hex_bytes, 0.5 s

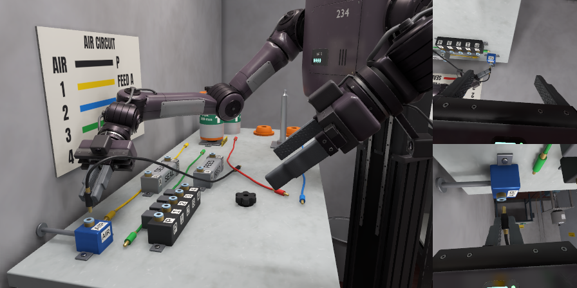R -238 252 590, -10 54 -84, 99 0 -13, 12. L 85 138 424, -73 66 18, -24 0 -97, 110. Base. Camera 356, 0 26 97, 100 1 0

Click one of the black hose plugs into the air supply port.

83F7CD849800800800FFF800800800800800800000800800800
